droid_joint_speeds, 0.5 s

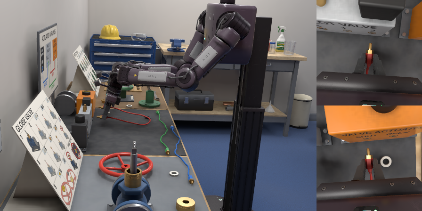R joints 23 -2 -17 72 6 -77 12, 621 -113 56, 31 -1 -95, -2 -100 0, 17. L joints 37 5 -33 61 -42 -69 70, 623 53 55, 31 -1 -95, -1 -100 0, 17. Torso joints 819. Base. Camera 578 1831 627, -11 -95 -28, -99 10 5

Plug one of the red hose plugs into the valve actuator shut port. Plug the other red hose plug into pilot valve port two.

[0.07, -0.03, 0.05, -0.10, -0.04, 0.01, -0.02, 1.00, 0.07, -0.03, -0.01, -0.12, 0.04, 0.04, -0.04, 1.00, 0.000, 0.000, 0.000, 0.000]
